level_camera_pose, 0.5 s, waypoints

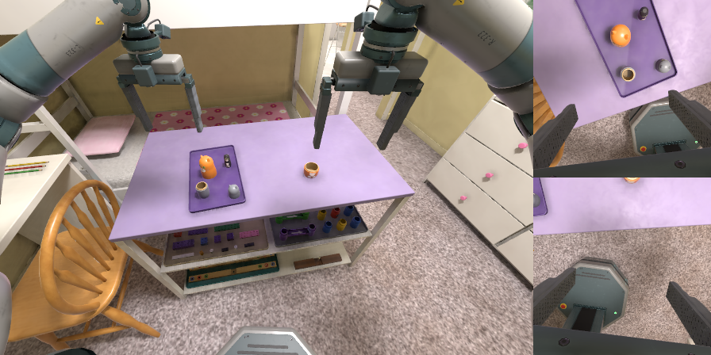R 178 263 356, 0 100 0, 100 0 -3, 128. L -248 300 475, 0 100 0, 100 0 -3, 128. Base. Camera 1356, 0 72 69, 100 0 0
R545566339500600500600500497128 L438575369500600500600500497128 B500500500

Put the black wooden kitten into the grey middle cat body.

R545566340500600500600500497128 L438576370500600500600500497128 B549509413
